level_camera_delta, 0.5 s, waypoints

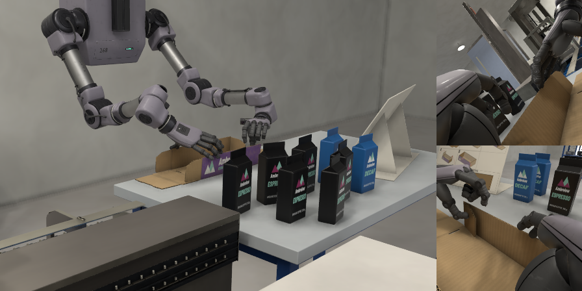R -56 489 1867, 24 84 49, 94 -8 -33, 96, tips 16 -38 106, 29 132 105, 5 134 105, -19 133 102, -45 124 83. L 117 484 1928, -17 77 -62, 22 64 74, 34, tips 16 -13 111, 24 -80 112, 5 -43 74, -11 -40 67, -27 -38 60. Base. Camera 1354, 1 24 97, 100 -3 0

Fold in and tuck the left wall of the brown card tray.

R496513504504499503500t490501499i500500500m500491505r500500499l501496505 L516484568500513500498t500498499i500500499m500500500r500500500l500500500 B500500500
